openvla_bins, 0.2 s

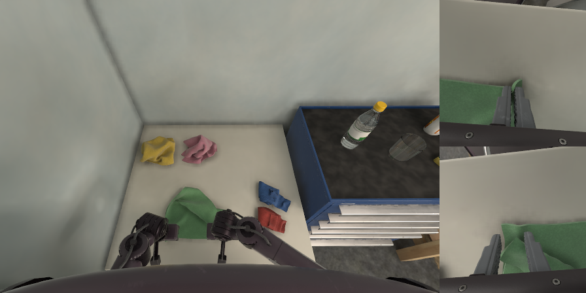R 14 328 758, 0 51 86, -100 0 0, 30. L -194 334 766, 0 51 86, -100 0 0, 4. Base. Head 0 54. Camera 1644, 0 -58 -81

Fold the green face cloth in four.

132 117 113 128 128 128 70 128 128 128 128 128 128 0 128 128 128 128 128
